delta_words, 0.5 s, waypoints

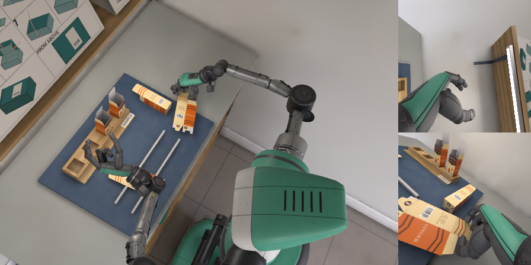R 165 1442 891, -9 97 -21, -98 -4 21, 20, tips 16 22 106, 17 71 107, 6 44 72, -10 41 64, -21 39 58. L -117 1140 529, -38 -49 79, 92 -27 28, 56, tips 15 -12 124, 24 -82 126, 6 -82 125, -10 -40 66, -21 -39 60. Base. Camera 2336, 14 88 45, 99 -16 0

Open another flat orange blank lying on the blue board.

R left 93 up 117 near 76 tipnear 8 cw 26 tipleft 9 close 1t500500500i500500500m500500500r500500500l500500500 L left 13 down 10 near 29 tipnear 2 tipright 3 open 1i500500500m500500500r500500500l500500500 B500500500
